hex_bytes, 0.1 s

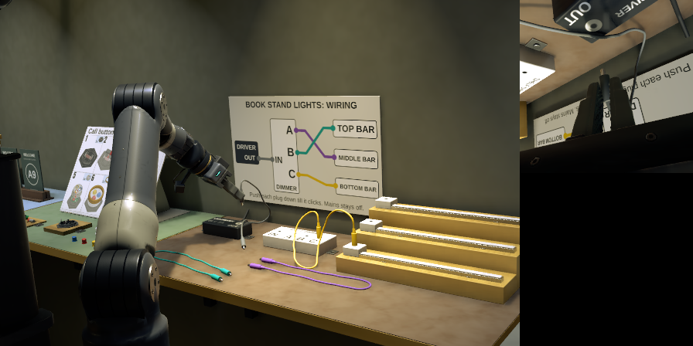R -84 384 1626, 63 71 31, -45 1 89, 10. Base. Camera 497, -1 20 98, 100 7 0

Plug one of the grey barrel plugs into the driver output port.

826806823800800800FF9800800800
